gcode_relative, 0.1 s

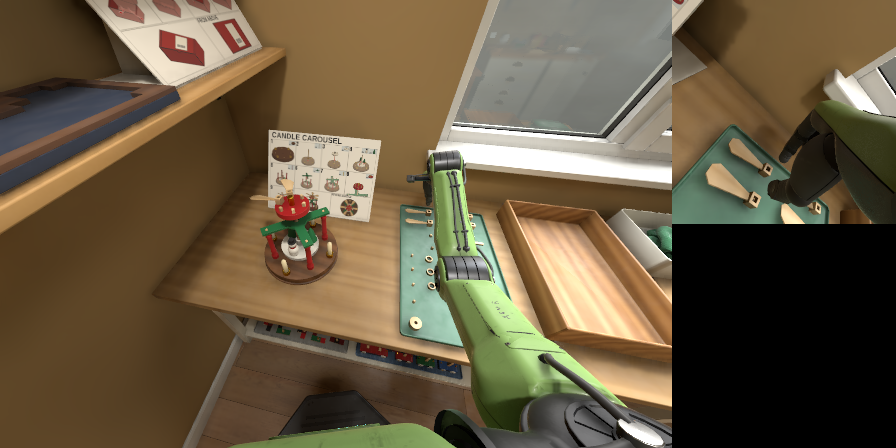R 689 -379 134, -5 -20 -98, 97 -26 0, 13, tips 15 27 125, 16 67 126, 6 44 74, -10 40 66. Base. Camera 129 -8 642, 68 -6 -73, -9 -100 0

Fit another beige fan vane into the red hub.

G91 G1 X-3.1 Y-7.9 Z-18.2 A-0.2 B0.0 C-0.9 S13.4
